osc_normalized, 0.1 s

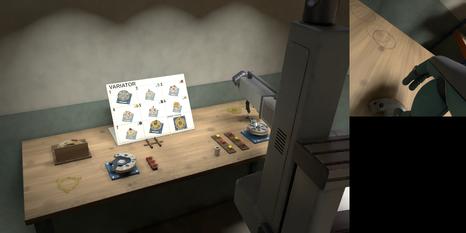R 826 -192 911, 0 0 -100, 0 -100 0, 43, tips 15 19 122, 24 77 123, 6 77 123, -8 31 78, -18 32 70. Base. Camera -611 586 1674, 87 -19 -46, -21 -98 2

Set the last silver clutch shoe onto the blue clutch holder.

[-0.026, 0.010, -0.038, -0.001, -0.001, -0.014, 0.07, 0.000, 0.000, 0.000, 0.000, 0.000, 0.000, 0.000, 0.000, 0.000, 0.000, 0.000, 0.000, 0.000, 0.000, 0.000, 0.000, 0.000, 0.000]
